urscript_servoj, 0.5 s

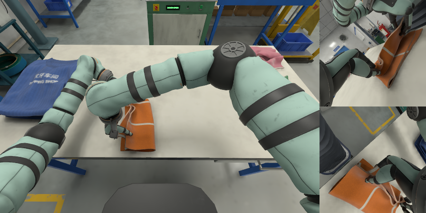R joints 106 8 -90 87 117 -83 33, 349 121 849, -1 -56 -83, 0 83 -56, 1, tips 12 27 106, 18 41 105, 7 41 106. L joints 52 28 -14 66 147 -128 -37, 505 130 849, -18 -41 -89, 36 82 -45, 1, tips 15 -29 106, 14 -44 106, 3 -42 106. Torso joints 200. Base. Head 0 46. Camera 166 2 1308, 56 0 -83, 0 -100 0
servoj([1.8487, 0.1453, -1.5695, 1.5150, 2.0360, -1.4400, 0.5794]) # right
rq_move(251) # right
set_thumb([0.012, 0.027, 0.106]) # right
set_index([0.018, 0.041, 0.105]) # right
set_middle([0.007, 0.041, 0.106]) # right
servoj([0.9024, 0.4954, -0.2510, 1.1567, 2.5582, -2.2389, -0.6541]) # left
rq_move(252) # left
set_thumb([0.015, -0.029, 0.106]) # left
set_index([0.014, -0.044, 0.106]) # left
set_middle([0.003, -0.042, 0.106]) # left
set_torso([0.200])
set_base([0.000, 0.000, 0.0000])
set_head([-0.0002, 0.7983])

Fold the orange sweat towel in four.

servoj([1.8414, 0.1088, -1.5799, 1.4713, 2.0396, -1.4484, 0.5710]) # right
rq_move(255) # right
set_thumb([0.014, 0.053, 0.097]) # right
set_index([0.016, 0.030, 0.101]) # right
set_middle([0.005, 0.032, 0.102]) # right
servoj([0.9068, 0.4951, -0.2582, 1.1033, 2.5949, -2.2759, -0.6887]) # left
rq_move(255) # left
set_thumb([0.015, -0.052, 0.097]) # left
set_index([0.017, -0.030, 0.100]) # left
set_middle([0.004, -0.035, 0.102]) # left
set_head([-0.0002, 0.7962])
